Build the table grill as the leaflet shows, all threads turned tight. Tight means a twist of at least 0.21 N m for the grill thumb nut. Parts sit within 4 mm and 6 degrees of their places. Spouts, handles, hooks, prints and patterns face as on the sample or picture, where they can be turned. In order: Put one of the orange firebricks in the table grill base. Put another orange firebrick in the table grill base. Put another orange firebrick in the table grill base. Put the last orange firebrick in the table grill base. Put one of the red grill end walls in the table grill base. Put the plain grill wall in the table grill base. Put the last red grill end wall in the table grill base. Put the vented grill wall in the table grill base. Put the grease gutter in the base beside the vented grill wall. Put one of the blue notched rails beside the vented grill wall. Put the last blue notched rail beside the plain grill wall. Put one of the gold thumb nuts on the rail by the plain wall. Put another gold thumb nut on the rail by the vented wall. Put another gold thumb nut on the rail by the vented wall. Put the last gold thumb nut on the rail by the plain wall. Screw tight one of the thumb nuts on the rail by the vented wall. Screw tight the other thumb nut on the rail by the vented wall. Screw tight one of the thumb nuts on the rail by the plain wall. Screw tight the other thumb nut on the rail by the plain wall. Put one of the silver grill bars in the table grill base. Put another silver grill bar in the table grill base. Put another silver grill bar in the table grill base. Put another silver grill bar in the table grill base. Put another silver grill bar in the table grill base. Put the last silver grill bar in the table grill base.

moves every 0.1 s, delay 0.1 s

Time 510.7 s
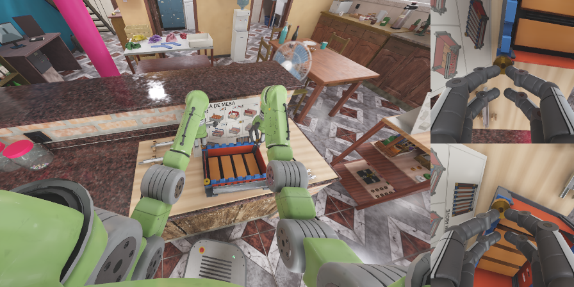C552 R555641373496600497563500422006t519489647i518511647m482510647r482490647e554600300 L480641365495600498535500406005t518511647i518489647m482489646r482510647e465596293

R510500495500438500500e501501501 L508499491500438500500e501499500
R510500497500440500500e501501501 L508499493500440500500e501498500
R508501498500450500500e501502502 L508502495500450499500e501498500
R506503499500463500500 L506504497500464500500
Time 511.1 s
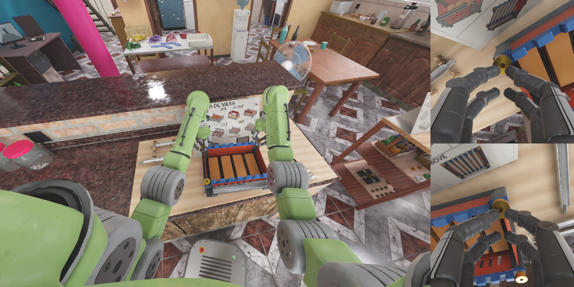C552 R559641371500600495599500489006t519489647i518511647m482510647r482490647e555601300 L483641362498600495591500458005t518511647i518489647m482489646r482510647e465596292

R503506499500479500500 L503506498500480500500
R500508499500495500500 L500507499500495500500
R497508498499512500500 L497508499500511500500t501500500
R495508498499526500500 L494508500499526500500
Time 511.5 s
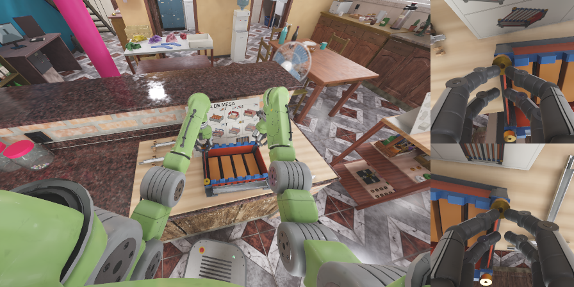C551 R561643372502600496595499533005t519490646i518511646m482510647r482490647e555598300 L485643362500600495600500500005t518510647i518490646m482489646r482510647e465596292

R492508498498543500500 L492507503499543501500
R490508499498556500500 L491507505499556501500
R489508502498562501500 L491507507498562501500
R490508504499563501500e500510503 L492507508498563501500i500499501e500509506
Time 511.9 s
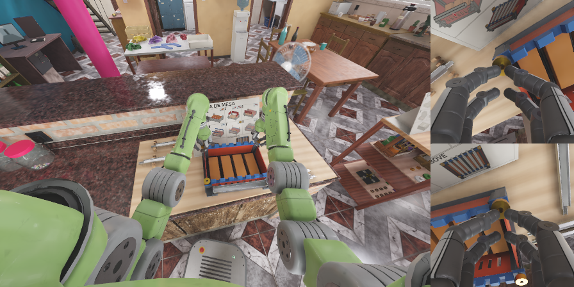C551 R558643373499600496598500479005t518490646i518511646m482510647r482490647e555601301 L483643364498600497586500448003t519510646i518490646m482489646r482510647e465599294

R491508506498563501500e499505500 L494507509499563502500t499501501e501506505
R493508508498563501500t500499501e499501502 L496507510499563502500i500498501e501505504
R495508510498563501500e500500502 L499507511499563502500e501506505
R497508510498563501500e499492502 L502507511499563501500e502509506
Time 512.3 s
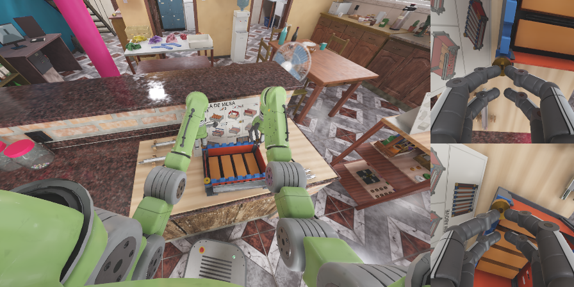C551 R555642375496600499555501416005t518490646i518511646m482510647r482490647e555602303 L481642367496600500525501403003t519510646i518490646m482489646r482510647e465601296

R500508510499563501500e500493500 L504507511500563501500e502513506
R502508510499563501500 L507507510500563501500
R505508509499563501500t501498501e501505503 L508507507500563502500t499501501i500497501e503512504
R507508509500563501500i500500501 L509508506501563501500
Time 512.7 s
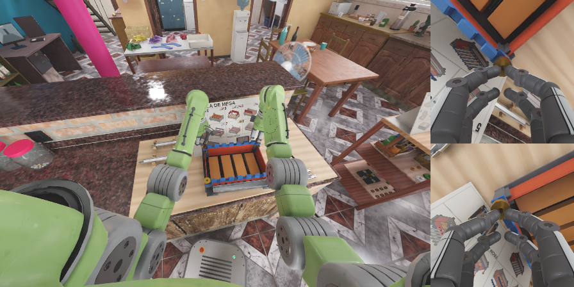C551 R555641380496600503459501409004t518490646i518510646m482510647r482490647e554599304 L482642372498600503432501427004t519510646i518490646m482489646r482510647e466603299

R509508507500563501500e502507501 L511508504501563501500e502510500
R510508505500563501500e502504500 L512508501501563501500i500497502e502507499
R512508503500563501500e502502499 L512508499501563500500e502506498
R512508500500563501500i500500502e502503498 L511508496500563500500t498501502e501507497
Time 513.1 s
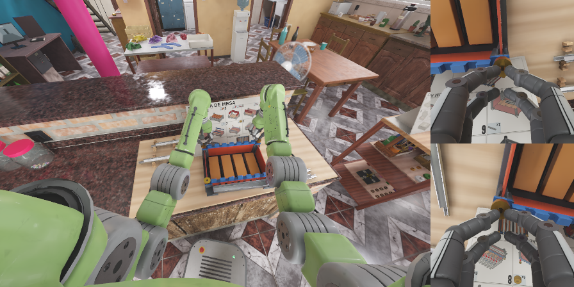C551 R558642383499600505403501475004t518490646i518510646m482510647r482490647e555599306 L486642373500600505400500507004t519510646i518490646m482489646r482510647e468604300

R512508497500563500500 L510508494500563500500e500505496
R512508495500563500500t501498502e501508498 L509508492500563499500e500503494
R511508492500563500500t501498501 L508508490500563499500i500497502e499502492
R509509490500563499500i500501501 L506508488500563499500t499502501e498500492
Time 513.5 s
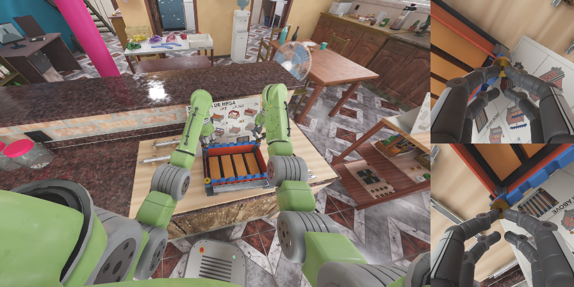C551 R562642382503600504419500559004t519489647i518509647m482510647r482490647e556599306 L490642371503600503443500582004t518510647i518490647m482489646r482510647e468604299

R507509488500563499500 L504508487500563499500e498499492
R504509487500563499500t500498501i500502501 L501508487499563499500t499502501i500496501e497497492
R502508487499563500500 L498508488499563499500t499502501e497498494
R499508487499561500500 L497508489498561499500
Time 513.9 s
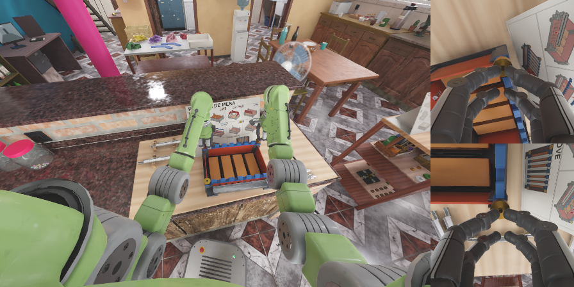C551 R564642378505600501495499600004t519490647i518510647m482510647r482490647e557603304 L490642366504600500528499596004t518510647i518491647m482489646r482510647e467602296

R498508489499551499500i500502501e499508497 L496508491498551499500
R498508492499538499500e498505497 L496508493498538499500
R499508494499522499500e499503499 L498508495498521500500t499503501i500496502
Ri500503501 L499508496498509500500
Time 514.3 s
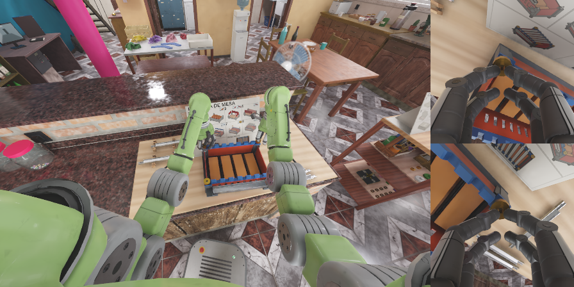C551 R563642375503600498562500579004t519490647i518510647m482510647r482490647e556605303 L488643364503600497584499554004t518510647i518489646m482489646r482510647e466603295

hold
hold
R500502498498501499500 L501502497
R501497498498499499500 L501497498497498500500
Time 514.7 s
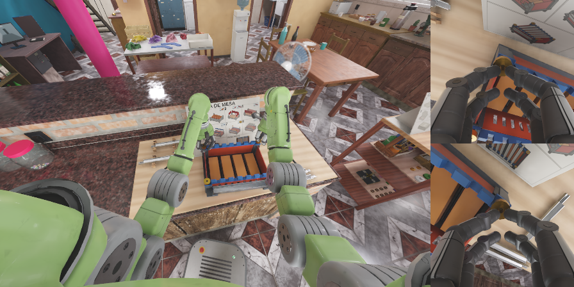C551 R563642374503600498567499574004t519490646i518510646m482510647r482490647e556605303 L488643363503600498588499548005t518511647i518490646m482489646r482510647e466604295

R502497500499488499500 L503496499498488500500
R502497502500475500500i500501500 L504497501499475500500t500501500
R502498504500458500500t500501499i500499499 L505498502500458499500t501498499i500502499
R502498506500446500500 L505498505500446499500i500503498
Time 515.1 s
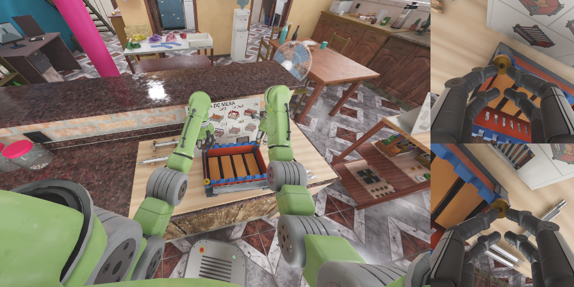C552 R564642374504600497553500585008t519488648i518512647m482510647r482490647e556603302 L489642362503600496578500563011t517513648i518486648m482489646r482510647e466601293

R500499508500440500500 L504499507500440500500
R498499509500439500500i500499500 L503500509500439500500i500502499
R496500509500438500500 L501500510500438500500
R494500508500438500500 L498500510500438500500e501498505
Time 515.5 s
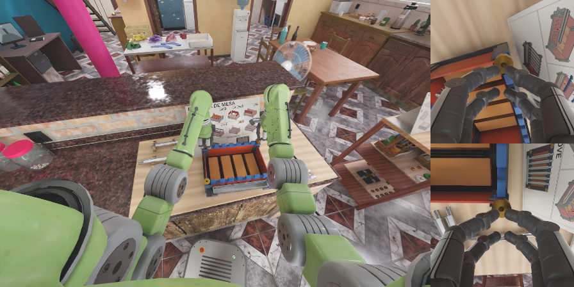C552 R564641378505600501474501596006t519489647i518511646m482510647r482490647e556600303 L491641366505600499506500600006t518511647i518489646m482489646r482510647e466597294

R492499506501439501500e499497502 L495499508501439500500e501500504
R491499503501439501500e501500502 L494500507500439500500e500501504
R490499500500439500500e501501501 L492499505500439500500e500499504
R489500499500438500500e499500501 L491499504500438500500e500500504
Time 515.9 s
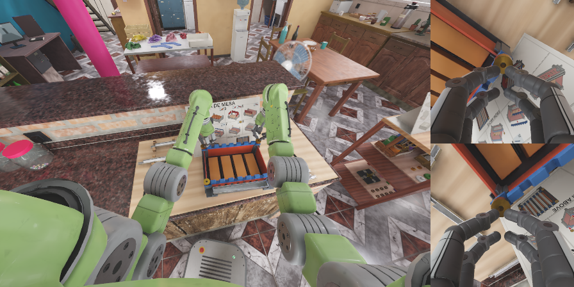C552 R561641381502600505409500540005t519489647i518510647m482510647r482490647e555598303 L489641370504600503426501568005t518511647i518489646m482489646r482510647e466596295

R489500497500438500500e498499502 L490500502500438500500e499502503
R490500495500439500500e499500501 L489500500500438500500e499501502
R491499492500439500500e499501501 L489500497500438500500e499500501
R493499491500439500500e499502500 L490499494500439500500e499500500
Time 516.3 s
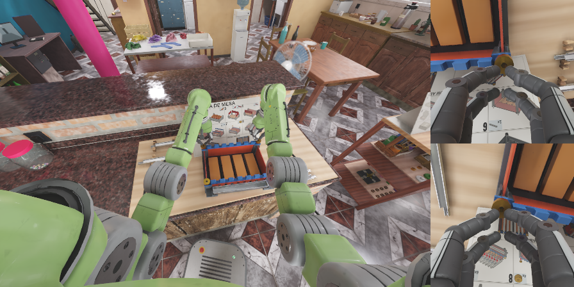C552 R556641381498600504411500454005t519489647i518510647m482510647r482490647e554599303 L485641372500600505401500485005t518511647i518489646m482489646r482510647e466596296

R495499489500438500500e500502501 L491499492500439500500e499501500
R497499488500438500500e500502501 L493499491500438500500e499501500
R499499488500438501500e500502500 L495500490500438500500e499500499
R501500488500438501500e501502501 L497500489500438500500e500501499
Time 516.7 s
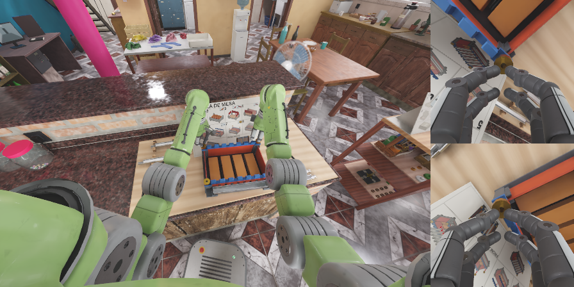C552 R554641378495600501469500405005t519489647i518510647m482510647r482490647e554600302 L481641370496600503440500420005t518511647i518489646m482489646r482510647e465596295

R504500489500438500500e501502500 L499500488500438500500e500501499
R506500489500438500500e500502500 L501500488500439500500e500500499
R508499491500438500500e501502500 L504499488500438500500e500499499
R509499493500438500500e501502501 L506499489500438500500e501500500
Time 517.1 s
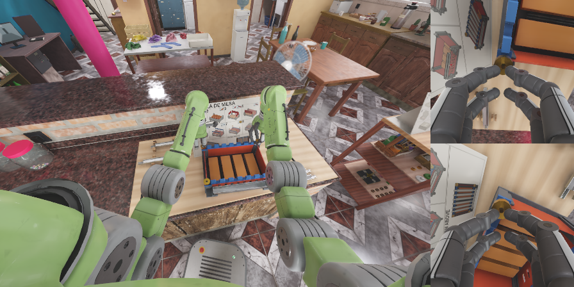C552 R555642373496600496563500422005t519489647i518510647m482510647r482490647e554601301 L480642365495600498535500406005t518511647i518489646m482489646r482510647e465596293

R510499495500438500500e501501503 L508500491500438500500e501500501
R510499497500440500500e501501502 L509500494500440499500e501497501
R508501499500450500500e501501502 L508501496500450499500e501499501
R506503499500463500500 L506503497500463500500
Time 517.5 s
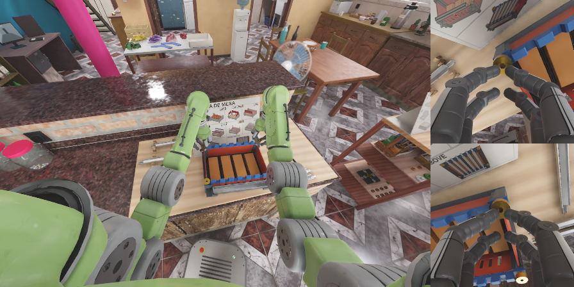C552 R559641371500600495600500499005t519489647i518510647m482510647r482490647e555602301 L484641362498600495594500467005t518511647i518489646m482489646r482510647e465596292

R503506498499480500500 L503506497500480500500
R500508498500495500500 L500508498500495500500
R498508497500511500500t499500500 L497508499500512500500
R495508497499526500500 L494508500499526501500
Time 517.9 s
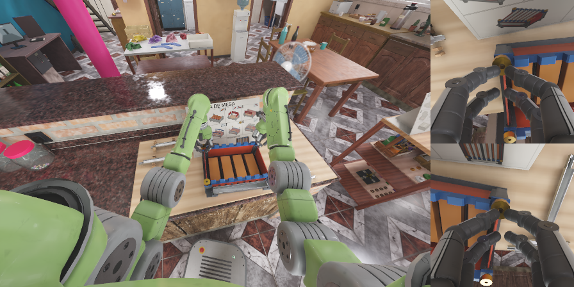C551 R561643372502600496595499532005t519490646i518511646m482510647r482490647e555599300 L486644362501600496600499500004t518510646i518490646m482489646r482510647e465597292

R492508498498543500500 L492507502498543501500i500500501
R490507499498556501500t499499501 L490507504498555501500
R489507501498562501500t500499501 L490507507499562501500
R490507504498563500500i500501501 L492507508499563501500e500509505
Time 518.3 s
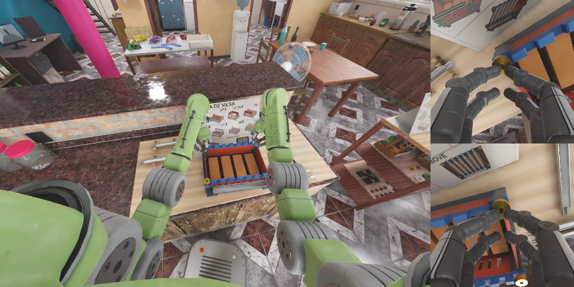C551 R558643373499600496598500479004t518490646i518510646m482510647r482490647e555602301 L483644364498600497586500449004t519510646i518490646m482489646r482510647e465600294

R491508506498563500500e499509505 L494507509499563502500t499501501i500498501e501505505
R493508507498563501500t501499502 L496507510499563502500
R495508509499563501500t501498502i500501502e501505503 L499508511499563502500e502505506
R497508510499563501500 L501508511499563502500i500498502
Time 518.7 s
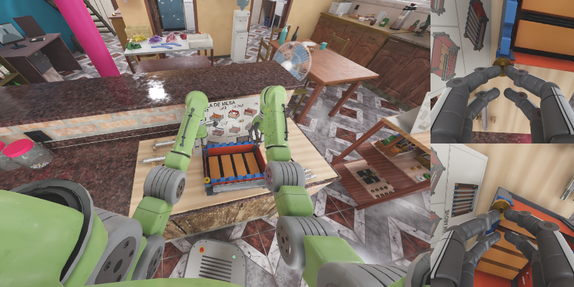C551 R555641375496600499545501411004t518490646i518510646m482510647r482490647e555603304 L481642368496600500514501401003t519510646i518491646m482489646r482510647e465600296

R500508510499564501500 L503508510500563502500t499501502i500497502
R502508510499564501500t501497501 L505508509500563502500
R505508509499563501500 L507508508500563502500
R507508508499563502500e502505502 L509508507500563501500t499502501i500496501e503510503
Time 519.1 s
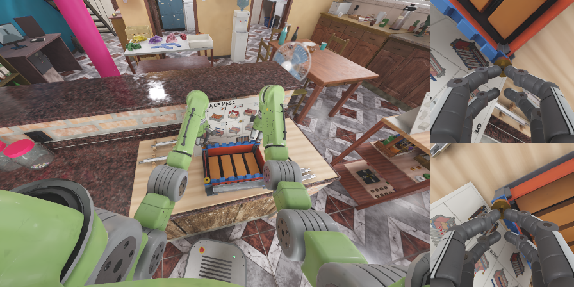C551 R554642380497600503459501409003t518490647i518510646m482510647r482490647e554606306 L482642372498600504432501427003t519510647i518491647m482489646r482510647e466603299

R509508507500563501500t501497501e503502500 L511509504501563501500e502508500
R511508505500563501500i500502501e501501499 L512508502501563501500e502508499
R512508502500563501500i500503501e502503497 L512508499501563500500e502508498
R512508500500563501500e503500497 L511508497501563500500i500496502
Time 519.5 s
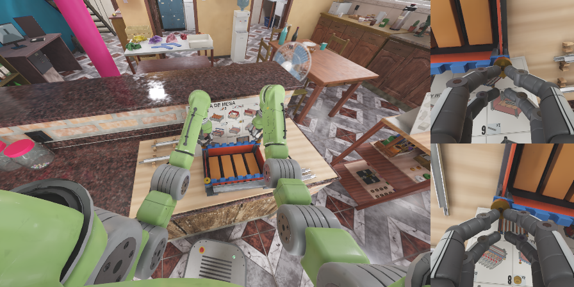C551 R558642383499600505403501474003t519490647i518509646m482510647r482490647e555605308 L486642373500600505400500507003t519510646i518491646m482489646r482510647e467605301

R512508497500563500500i500503502 L511508494501563500500i500495502e500506496
R511508494500563500500 L510508492500563499500e500501494
R509508492500563500500i500503502 L507508490500563499500e498499493
R508508490500564500500 L506508489500563499500t499503502e498499492
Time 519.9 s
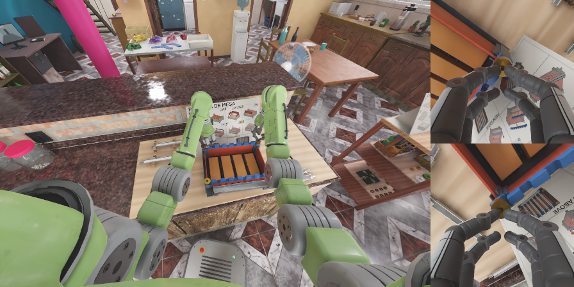C551 R562643382503600504419500559004t519490646i518510646m482510647r482490647e556606307 L490643371503600503443500582003t519510646i518490646m482489646r482510647e468606299

R506508488500564500500i500504502 L503508488500563499500e498498491
R504508487500563500500t500497502 L501508488499563499500e497497492
R501508487500563499500i500505502 L498508488499563499500t498503502i500495502e497499494
R499508487499561499500 L496508489498561499500i500494502
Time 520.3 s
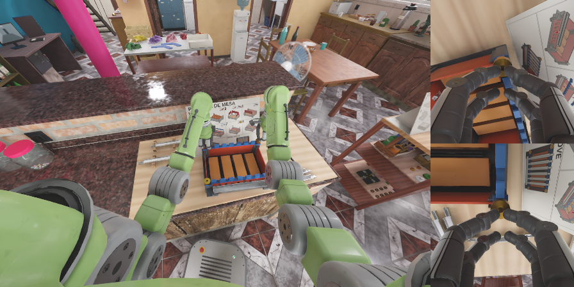C551 R564643378504600501495500600004t519490646i518509646m482510647r482490647e557608306 L490643367504600500528499596003t519510646i518490646m482489646r482510647e467603296

R497508489499552499500 L496508491498551499500
R497508492499539499500i500505502 L496509494498538500500t499503501i500495502
R498508495499522499500 L498509495498522500500
Li500496502
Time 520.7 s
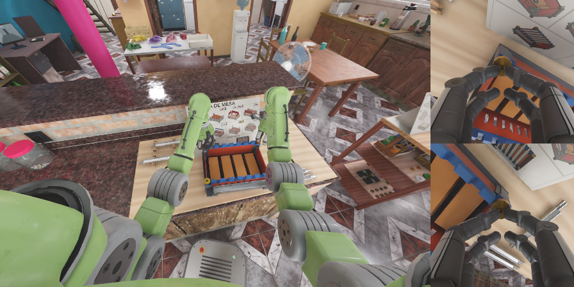C551 R564643375504600497562500578004t518490647i518510647m482510647r482490647e556607304 L488643364503600498584499555005t518510647i518489647m482489646r482510647e467604295

hold
Rt501496502i500505502
R500507498 L501507498
R500503498 L501502498i500496502
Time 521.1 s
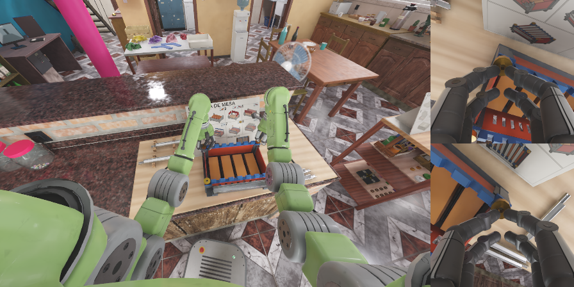C551 R563643374503600497567500574004t518490647i518510647m482510647r482490647e556607304 L488643364502600498587499549005t518510647i518489646m482489646r482510647e467604295

R500498498499499499500 L501497498498499499500
R501497500499489499500i500505502 L502496499498488499500
R502498502500475500500t500497501i500504501 L503497500499475500500t500501500i500498501
R502498504500458500500t499498500i500500499 L505498503500458500500t501498499i500502499
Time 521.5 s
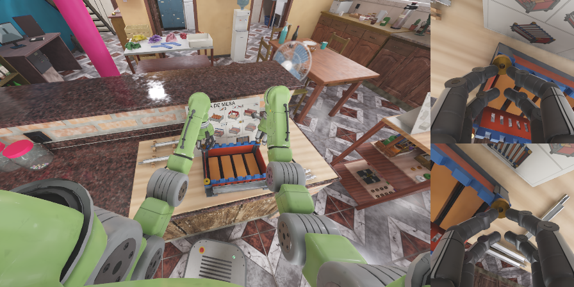C552 R563642373504600496562500578010t519487648i518513648m482510647r482490647e556605302 L488642362503600496584500554010t517513648i518486648m482489646r482510647e466602294

R502498506500446500500i500497499 L505499505500446500500i500503499
R500499508500440500500t499501499i500496499 L505499507500440500500i500503499
R499499509500439500500t500503499i500497499 L503499509500439500500i500502499
R496499509501438500500t500503499 L501500510500438500500
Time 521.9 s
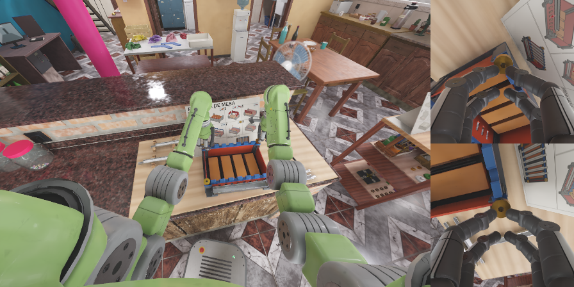C552 R564642377505600500496501600010t518486648i518512647m482510647r482490647e556603304 L490642365505600498528500596007t518511647i518488647m482489646r482510647e466598294

R494500507501439500500 L498500510501438500500e500495504
R492500505500439500500e499498500 L495500508501439500500e500500504
R491499503500439500500e499500503 L493499507501439500500e500502504
R489500501500438500500e499502503 L492500505500438500500e500500504
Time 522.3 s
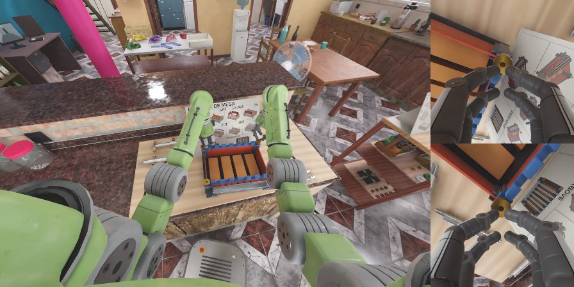C552 R562642381503600504420500560006t518489647i518511647m482510647r482490647e555601303 L490642370504600503443500582006t518511647i518489647m482489646r482510647e466596295

R489499500500438500500e499499502 L491499504500438500500e500500504
R489499497500438500500e499499502 L490499502500438500500e499499503
R490499495500439500500e499501501 L489500499500439500500e499500502
R491500492500439500500e499502501 L489500497500439500500e498501501
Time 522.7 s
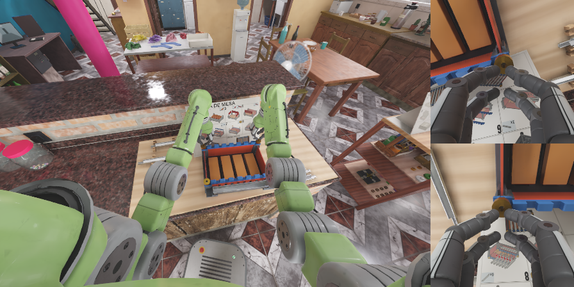C552 R557642381499600505403500475006t518489647i518511647m482510647r482490647e555601304 L486642372500600505400500507006t518511647i518489647m482489646r482510647e466596296

R493499490500439500500e500502500 L490500495500439500500e499502500
R495499489500438500500e500502500 L492499493501438500500e499501500
R497500488500438500500e500502500 L493499490500438500500e499501499
R499500488500438500500e500502500 L495499489500438500500e499500499
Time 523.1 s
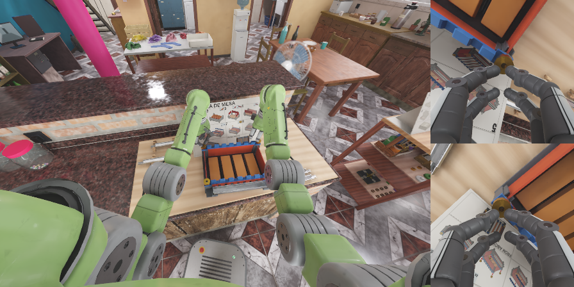C552 R554642378496600502459500409006t518489647i518511647m482510647r482490647e554602303 L482642371496600504432500427006t518511647i518489647m482489646r482510647e465596295

R501499488500438500500e500502500 L497499489500438500500e499500499
R504499488499438500500e500502500 L499500488500439500500e500501499
R506499489499438500500e501501502 L501500488500439500500e500501499
R508499491500438500500e501501502 L504500489500438500500e500500499
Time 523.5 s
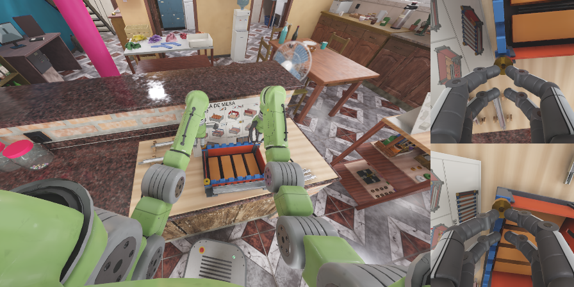C552 R554642374496600498544500410006t518489647i518511647m482510647r482490647e554604302 L480642366495600499513500401006t518511647i518489647m482489646r482510647e465596293

R509499493500438501500e501501500 L506499490500437500500e501500500
R510499495500438501500e502499501 L508499491500438500500e501500500
R510500496500440500500 L509500493500440500500
R509502498500450500500 L508502495500450500500
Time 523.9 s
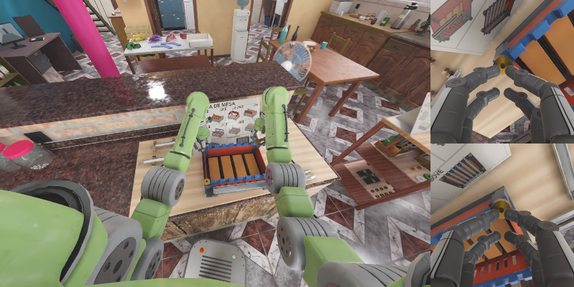C552 R558642371499600495598500478006t518489647i518511647m482510647r482490647e555604301 L483642363497600496585500448006t518511647i518489647m482489646r482510647e465597292

R506503499500463500500 L505503497500463499500
R503505499500480500500 L503506498500480499500e500509502
R500508498500495500500 L500508499500495500500
R498508498499512500500 L497508499500512501500
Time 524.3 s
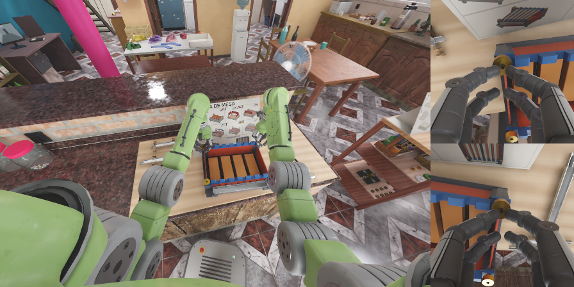C552 R561643372501600495595500533005t519490646i518511646m482510647r482490647e555598299 L485643362501600495600499500005t518511647i518489646m482489646r482510647e465595292

R496508498499527500500 L495508500499527501500
R493508498498543500500 L492508502498543501500
R490508499498555500500 L491508504498555501500
R490508502498562500500 L491508507499562501500
